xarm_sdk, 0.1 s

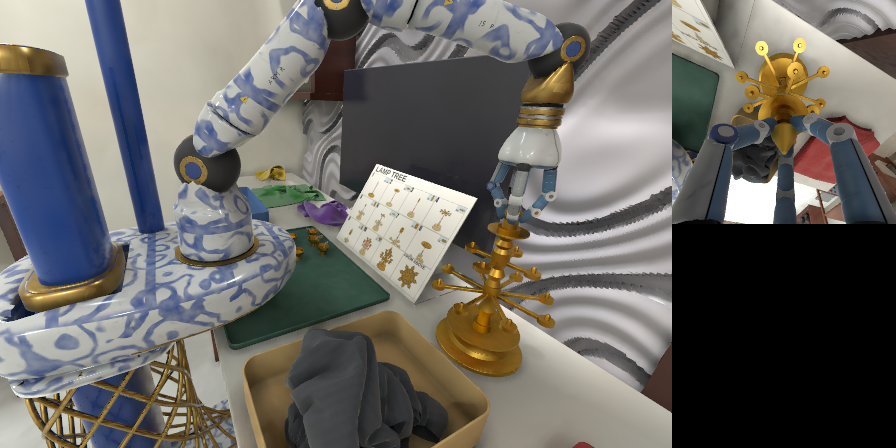R 514 -308 1076, -1 -1 -100, -8 -100 1, 15, tips 0 -17 145, 16 6 145, -10 9 144. Base. Camera -2 -592 1255, 45 80 -39, 88 -48 4
arm.set_servo_cartesian([514.5, -308.0, 1075.9, 179.3, 0.4, -4.7])
arm.set_gripper_position(92)
arm.move_thumb(0.0, -16.7, 145.0)
arm.move_index(16.2, 6.2, 145.1)
arm.move_middle(-9.6, 8.6, 143.8)
base.move(0.0, 0.0, 0.0)

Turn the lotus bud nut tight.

arm.set_servo_cartesian([514.8, -307.8, 1075.7, 179.3, 0.5, -5.1])
arm.set_gripper_position(105)
arm.move_thumb(0.0, -18.0, 145.2)
arm.move_index(17.7, 6.9, 145.2)
arm.move_middle(-10.8, 9.6, 144.1)
base.move(-0.1, 0.0, 0.0)
